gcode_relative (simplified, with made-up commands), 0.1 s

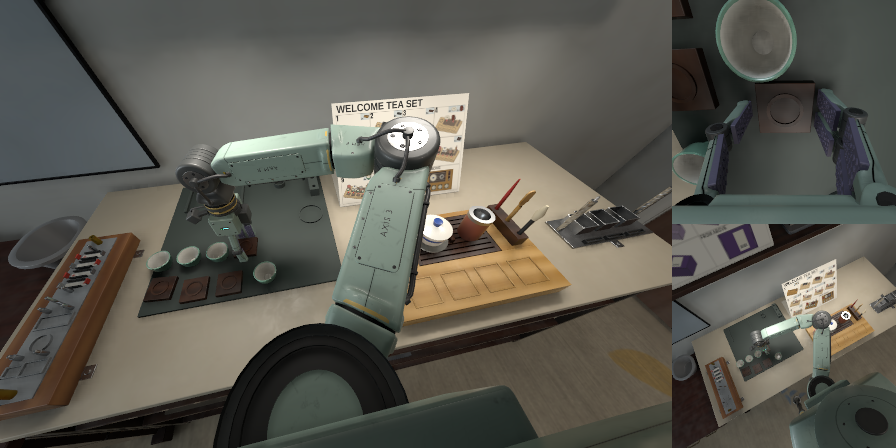R 618 162 29, 0 0 -100, 100 -5 0, 68. Base. Head -11 50. Camera 232 -15 529, 63 -12 -77, -19 -98 0

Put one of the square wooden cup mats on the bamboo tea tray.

G91 G1 X0.4 Y-0.1 Z-0.2 A0.0 B0.0 C0.0 S52.0
